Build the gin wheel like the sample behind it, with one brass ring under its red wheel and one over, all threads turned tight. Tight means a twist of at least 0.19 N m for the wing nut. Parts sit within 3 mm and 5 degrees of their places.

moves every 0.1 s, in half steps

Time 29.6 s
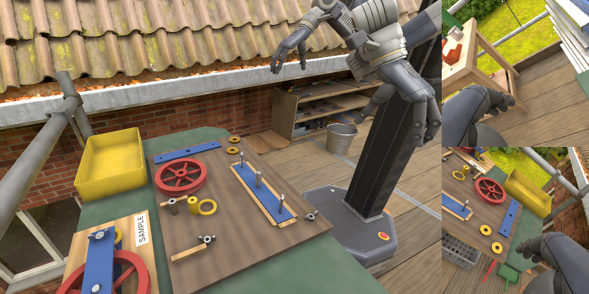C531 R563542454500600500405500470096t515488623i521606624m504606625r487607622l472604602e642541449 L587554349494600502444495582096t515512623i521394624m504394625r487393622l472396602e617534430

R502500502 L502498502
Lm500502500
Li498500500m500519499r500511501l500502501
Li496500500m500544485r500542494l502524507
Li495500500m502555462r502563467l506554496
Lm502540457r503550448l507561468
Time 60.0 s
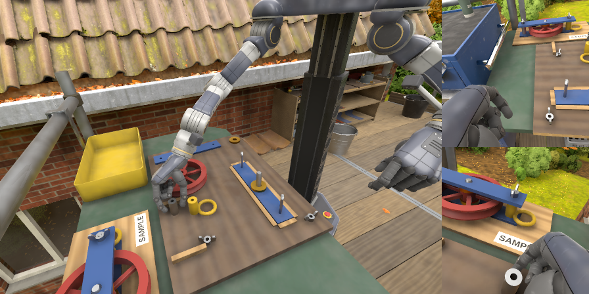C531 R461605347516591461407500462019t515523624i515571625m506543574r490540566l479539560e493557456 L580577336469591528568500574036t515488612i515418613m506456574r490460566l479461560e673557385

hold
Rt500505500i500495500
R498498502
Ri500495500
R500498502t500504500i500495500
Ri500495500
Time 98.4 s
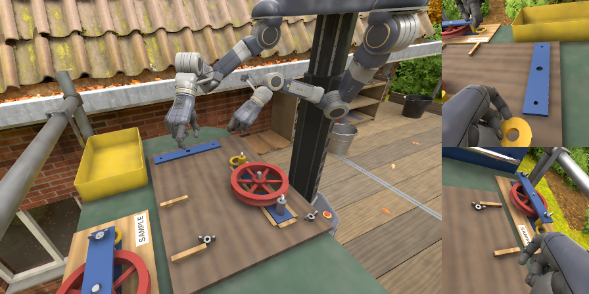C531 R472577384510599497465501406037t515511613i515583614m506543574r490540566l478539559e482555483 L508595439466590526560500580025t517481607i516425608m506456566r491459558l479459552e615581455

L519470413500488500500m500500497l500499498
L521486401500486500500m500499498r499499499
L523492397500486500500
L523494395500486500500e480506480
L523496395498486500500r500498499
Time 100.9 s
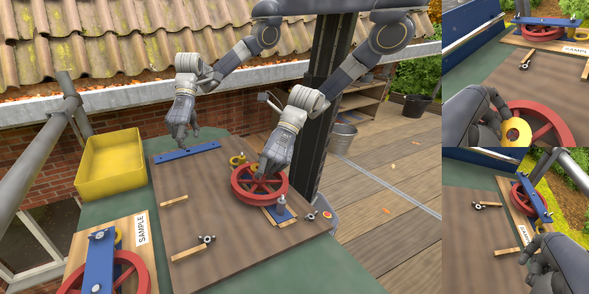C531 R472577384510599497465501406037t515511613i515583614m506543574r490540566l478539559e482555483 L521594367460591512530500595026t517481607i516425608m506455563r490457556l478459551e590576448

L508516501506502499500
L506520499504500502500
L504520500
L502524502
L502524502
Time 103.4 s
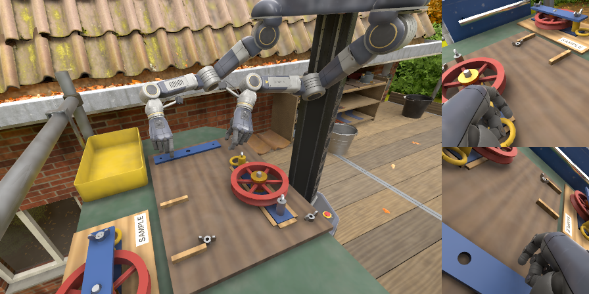C531 R444606416500600500540500408037t515511613i515583614m506543574r490540566l478539559e482557494 L499597412455589493484499599037t515489613i515417614m506457574r490459566l479461559e592564469

L456520591498472502500
L457522587500472502500
L461522583500474502500
L474528559500484502500
L487534532500492502500
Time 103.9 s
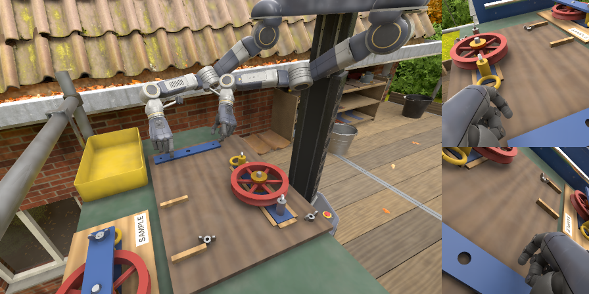C531 R443606416500600500540500408037t515511613i515583614m506543574r490540566l478539559e482557494 L488603434457588482462500592037t515489613i515417614m506457574r490460566l479460559e578553468

L497524512
L502508504
hold
hold
R502510500 L502510500
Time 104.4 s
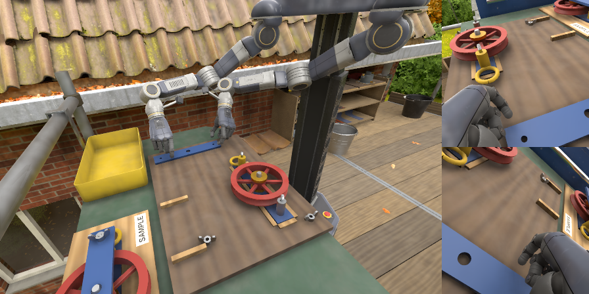C531 R444606416500600500540500408037t515511613i515583614m506543574r490540566l478539559e482557494 L488606435457588481460500592037t515489613i515417614m506457574r490460566l479460559e577553466

R500520500 L500520498
R502520500 L502522498500498498500
R502516500 L502516500
R502508502 L502508500
hold
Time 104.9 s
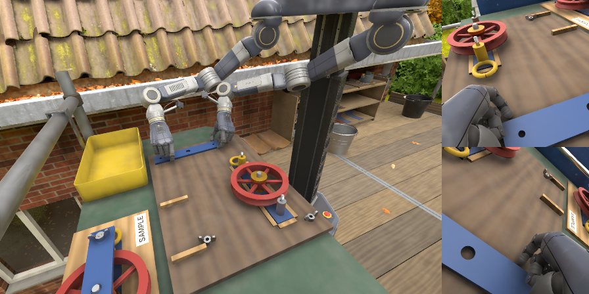C531 R443611416500600500540500408037t515511613i515583614m506543574r490540566l478539559e483558493 L487611435458589481459500591037t515489613i515417614m506457574r490460566l479460559e575553464

R504500502
hold
Rt500504496i501496494 Lt500497495i501504494
R502506500t501505494i501495493 L502504500t501495494i501505494
R502510500t501505495i501495495 L502508498t501495494i501504495
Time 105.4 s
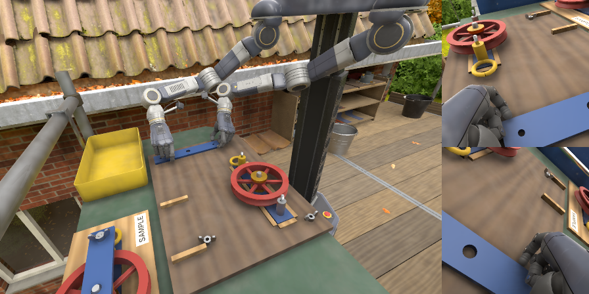C531 R443612416500600500540500408031t516515608i516579608m506543574r490540566l478539559e483558493 L487612435458589481460500591031t516485608i516422608m506457574r490460566l479460559e575553464

R504508498t501504497i501495499 L500510498t501496497i501504498
R504508500t500501500i500499500 L500510498t500497499i500499500
R504508500t500509499i501491498m500500499r500500498l500500499 Lt500492499i501508498m500500499r500500499l500500499
Rt501519496i503483494m500500497r500500497l501500497 Lt500483497i502517495m500500497r500500497l500500497
Rt502525493i504477490r500500497 Lt502476493i504524490
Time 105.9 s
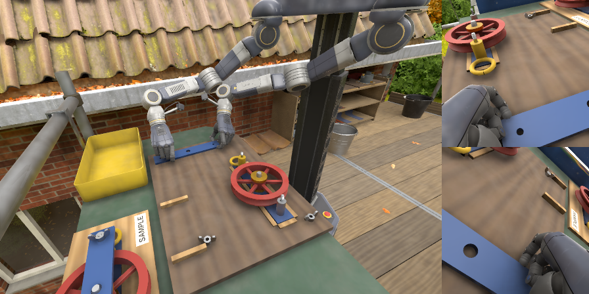C531 R443613416500600500540500408028t516517607i516576607m506543572r490540564l479539558e484558492 L487613435457588481460500591028t516483607i516423607m506457572r490460564l479460557e574553463

Rm500500497r500500497l501501497 Li504523491m500500497r500500497
Rt502526491i504476489m500500497r500500497 Lt502475492i505524490m500500497r500500497l501499498
Rt503526491m500500497r500500497l500500498 L502504498500500500500i504525489m500500497l501499498
R504502500m500500497r500500497l500500498 L500500498m500500497r500500497l500499498
R504498498 L500494498
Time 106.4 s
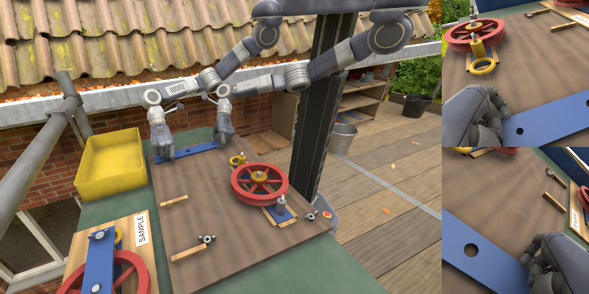C531 R443612416499600500540501408027t516518607i516577608m506544568r490540559l479540554e484558492 L487613435457589482460500592027t516481607i516422608m506457568r490460560l479459554e574553463

R504494498m500500497r500501497l500501498 L502492498m500500497r500499497l500500498
R504486498 L502484498
R504466500m500500497l500501498 L504464500m500500497l500499498
R504442500 L504442500m500499498r499499498
R506428501i505475488m500501498r499501499l500501499 L508430497500502502500
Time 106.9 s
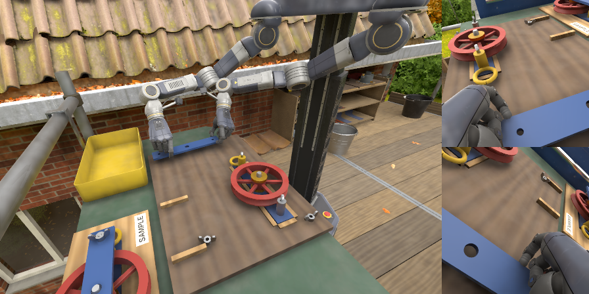C531 R443605416500600500540500408027t516518608i516577608m506544564r490541557l478541552e483557493 L487604434457588482460500592027t516482608i516423608m506456564r490459557l478458552e576552466

R510424499500506500500e487480513 L513428491500504500500
R521436492500516500500e494490519 L527440471500514500500t502475490m500499499r500498499l500500499e536518520
R531452485500524500500r500502499e504504520 L541454447500522500500
R540472482502528500500e512514517 L551472432500528502500
R546486479502530500500e516520516 L554486426502532502500
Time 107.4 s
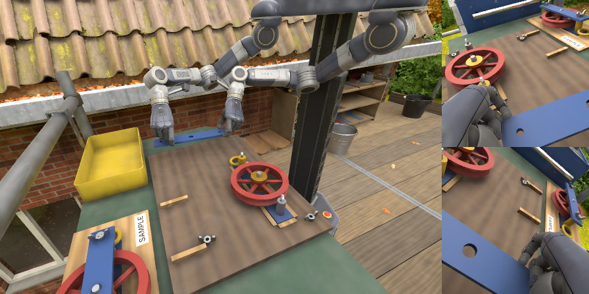C531 R450592413500600501522501402027t517519608i517577608m506545563r490543556l478542551e482556498 L496593423454589491478498597028t516481608i516423608m506455563r490457556l478458551e588558472

R548492479502532500500e518522514 L554492424500534500500
R548492481500534500500e519522512 L552492424500534500500
R550492480500534500500e519522508 L548492422500534500500
R552492478500534502500e516520502 L546494423500534502500
R554494478502532502500e514518496 L544494423500534502500
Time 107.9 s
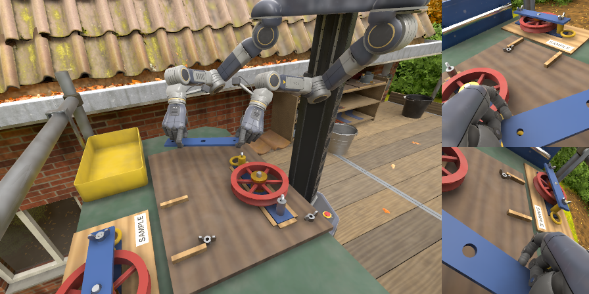C531 R462591407500600502490502401027t517519608i517577608m506545563r490543556l478542551e487562501 L509592402454588507510497599028t516481608i516423608m506455563r490457556l478458551e599568468

R554494478502532500500e513518491 L542494423500534500500
R556492478500532500500e513518487 L538494425500534500500e486532447
R558492478500532500500e512516483 L536494426500534502500e481530440
R560492477500532500500e511514475 L534492428500534502500e471522437
R560492477500532500500e509512469 L533492430502532500500e461514436
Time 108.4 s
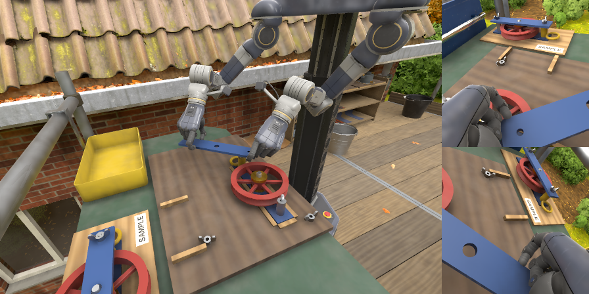C531 R474590402502600503462503408027t517519608i517577608m506545563r490543556l478542551e491567497 L518591384458588520538497592028t516481608i516423608m506455563r490457556l478458551e595576454

R550492480500526500500 L524494445500526500500e464506448
R539494486500518500500 L518496462500520500500e470500463
R531496489500514500500 L513496470500516500500e463488476
R529496489500514500500 L509492473500510500500e421444511
R525496491500510502500 L506496485502508500500e407418532
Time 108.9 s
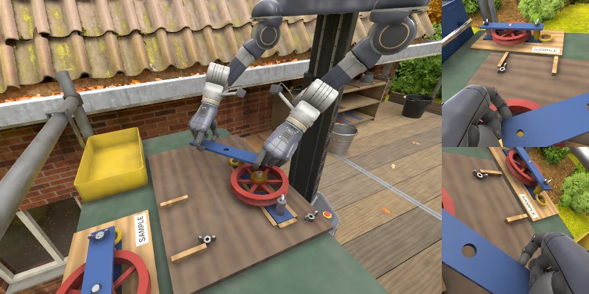C531 R484590398503600503444504418027t517518609i518577608m506545563r490543556l478542551e492568491 L523589371462588528554496584028t514481609i516423608m506455563r490457556l478458551e582572447

R516496496500504502500 L504500500e444444522
R510496497500500500500 Le483480508
hold
hold
R527496505 L517498512
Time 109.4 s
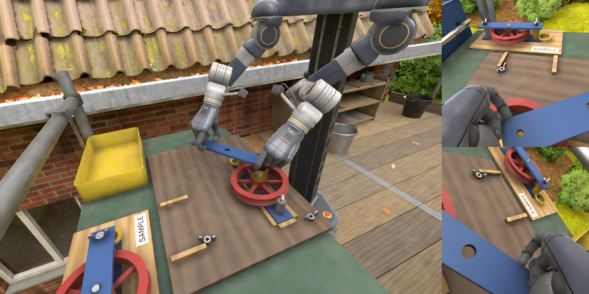C531 R485590398503600503442504418027t517518609i517577608m506545563r490543556l478542551e492568490 L524590371463588529556496583028t515481609i516423608m506455563r490457556l478458551e575565449

R545494511 L536498518
R554494514 L545496521
R554492512 L547494521
R554494512 L546496519
R554494512 L544498519t504475488i504525489
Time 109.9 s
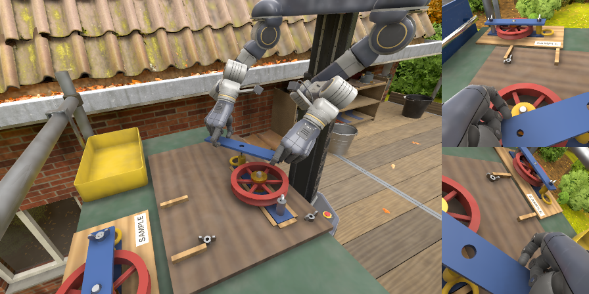C531 R498589402502600503442504418027t517518609i517577608m506545563r490543556l478542551e496572490 L537589375463588529555496583028t515481609i516423608m506455563r490457556l478458551e581568453

R554494514e508506495 L544496519
R554494514e508506495 L545496521
R552496512e509508493 L544496519
R547496511e509508493 L540498518
R531496507e505504493 L524498514
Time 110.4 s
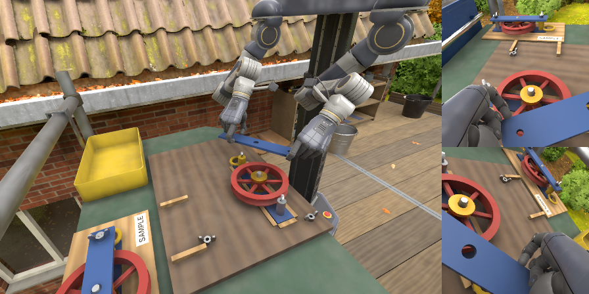C531 R509588405503600503442504418027t517518609i517577608m506545563r490543556l478542551e499574490 L548588379463588528556497583027t515481609i516422608m506455563r490457556l478458551e586570456

Re500500496
hold
hold
R508496499 L498500504e514512496
R508496499 Le541534486
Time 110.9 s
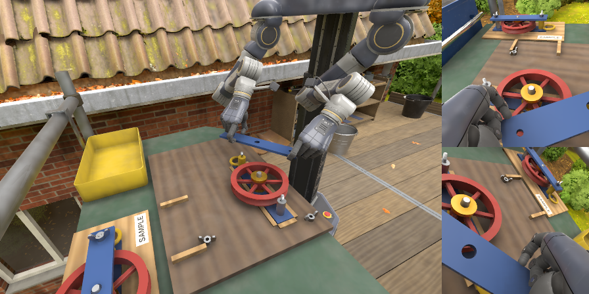C531 R510588406503600503442504418027t517519609i517577608m506545563r490543556l478542551e499574490 L549588379463588529556496583027t515481609i516422608m506455563r490457556l478458551e588571456

Le560546475
Le565546471
Le565542467
L499500506e566538463
Le566534459
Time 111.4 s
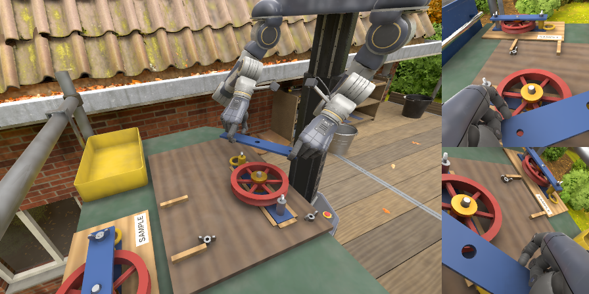C531 R510588406503600503442504419027t517519609i517577608m506545563r490543556l478542551e499574490 L549588379463588529556496583027t515481609i516422608m506455563r490457556l478458551e605582447

Le563528455
L499500506e562524455
Le556518458
hold
hold
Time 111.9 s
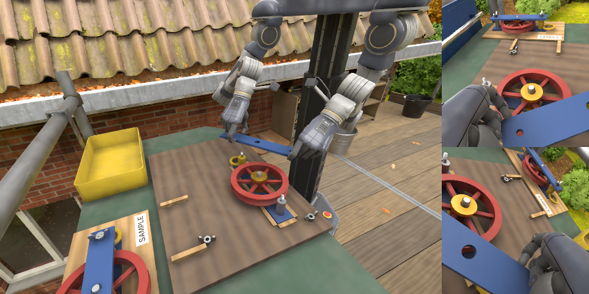C531 R510588406503600503442504419027t516519609i517577608m506545563r490543556l478542551e499574490 L549588379463588529556497583027t515481609i516422608m506455563r490457556l478458551e618588438

hold
R516498484500500500500 L507500487502502500500t505476488i504525490
R527498469500502500500 L515500470502504498500
R534498460500502500500 L520502462502504498500e574508401
R534496460500502502500 L520504462502504500500e554498426
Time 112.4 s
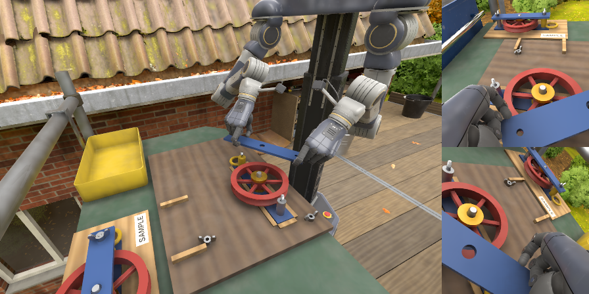C531 R514588399503600504440505420027t516519609i517577608m506545563r490543556l478542551e499573483 L552588371465589530558496581027t515481608i516422608m506455563r490457556l478458551e629589423

R530496465498504502500t503525489i503475489 L516498462502504502500
R530498465498504500500 L516498462502504500500
R527498467500506500500 L512500462500506498500i505526488
R523498467500508500500 L508500461500508498500
R517498472500512500500 L496500460502512500500
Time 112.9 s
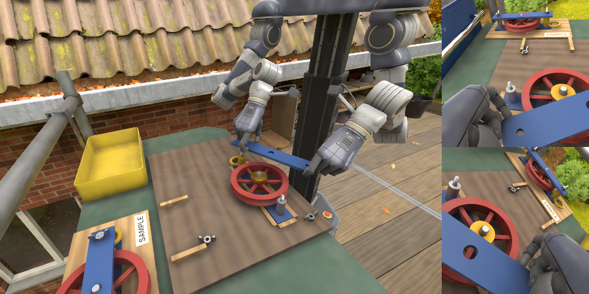C531 R519589391504600504436505424027t515519609i516577608m506545563r490543556l478542551e499571471 L555588361467589533564495577027t516480608i516422609m506455563r490457556l478458551e639586406

R510498477500516500500 L484502460502516500500
R502500486500518500500 L472502467502518498500
R497502492502520500500 L465502472502518498500
R493500495502522498500e504492479 L459500476502520500500e492464426
R493500495500522498500 L459500476502520500500e486462431
